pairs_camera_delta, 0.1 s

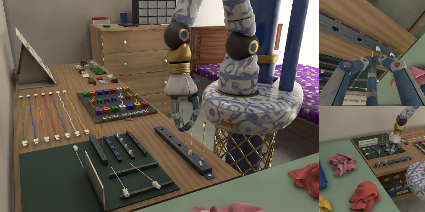R 68 57 811, 8 98 16, 43 11 -90, 0, tips 0 -6 147, 7 4 146, -5 3 147. Camera 430, 1 -93 -36

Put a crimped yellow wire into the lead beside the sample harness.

position x=+13 y=+10 z=-11 rotation rx=-0.1 ry=+0.0 rz=-0.3 grip=+1 thumb thumb_x=+0 thumb_y=+3 thumb_z=-2 index index_x=-4 index_y=-2 index_z=-2 middle middle_x=+4 middle_y=-3 middle_z=-3
